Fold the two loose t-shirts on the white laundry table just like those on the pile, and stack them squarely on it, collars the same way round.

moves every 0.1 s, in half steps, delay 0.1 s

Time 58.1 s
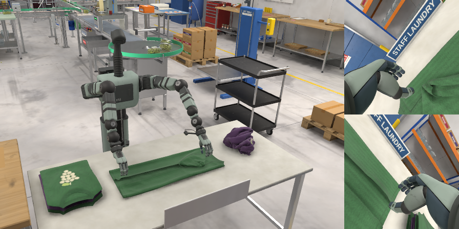C526 R441764607506599487548486413041t513512604i518566605m504566605r490566602e411666677 L558760650508598485453517586041t512487604i517434605m503434605r489434602e521683739

R497498531 L495498532 B513494500
R497498533 L495498532 B514493500
R496500534 L496498534 B514493500
R497498533 L498498535 B515493500
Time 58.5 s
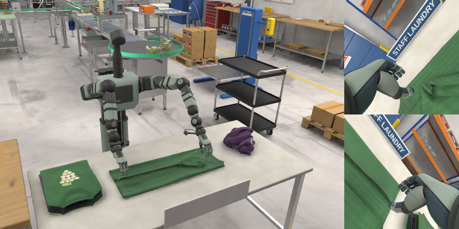C526 R442764607507599487548486413041t513512604i518566605m504566605r490566602e412663674 L557760650509598485453517586041t512487604i517434605m503434605r489434602e525679738

R496498534 L496498534 B515493499
R496498536 L496498534 B515493499
R496500534 L496500534 B514493500
R496500534 L496498534 B514493500
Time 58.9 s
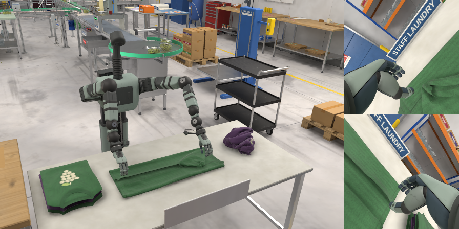C526 R441764607506599487548486413041t513512604i518566605m504566605r490566602e414660670 L557760650509598485453517586041t512487604i517434605m503434605r489434602e528677737

R497498531 L496496534 B514493500
R496498529 L494496530 B513494500
R497500527 L495498526 B512494500
R496498525 L496500525 B511495500
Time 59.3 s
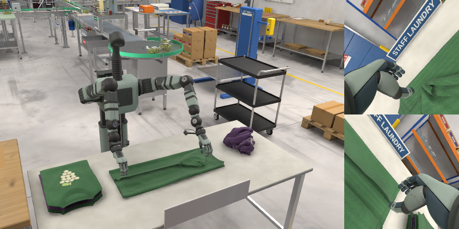C526 R441764607506599487548486413041t513512604i518566605m504566605r490566602e416658667 L557760650509598485453518586041t512487604i517434605m503434605r489434602e530675736

R496498523 L496498523 B510495500
R496500518 L497498520 B508496500
R497500516 L497498516 B506497500
R496498512 L495496510 B505498500
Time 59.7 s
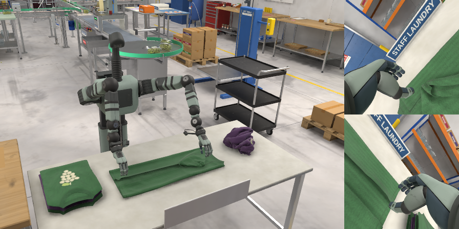C526 R441764607506599487548486413041t513512604i518566605m504566605r490566602e417657664 L557760650509598485453517586041t512487604i517434605m503434605r489434602e532674736

L496496508 B503499500
R498498505 L498498505
hold
hold
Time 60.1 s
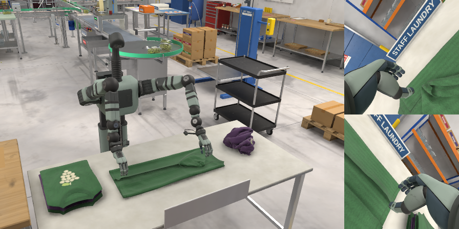C526 R441764607506599488547486413041t513512604i518566605m504566605r490566602e418656664 L557760650509598485453517586041t512487604i517434605m503434605r489434602e532674736

hold
R497500499
R497500499
hold
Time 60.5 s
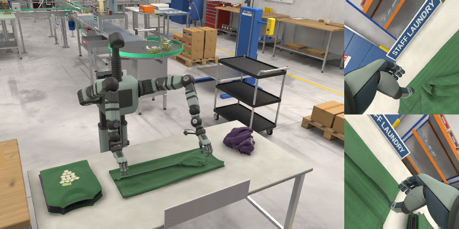C526 R441764607506599487548486413041t513512604i518566605m504566605r490566602e418656664 L557760650509598485453517586041t512487604i517434605m503434605r489434602e532674736

hold
R494498507500494500500 L480496493502506499500
R491496510501488502500e478494482 L461496481502514499500
R488496513503480501500e462488472 L439494467504522500500
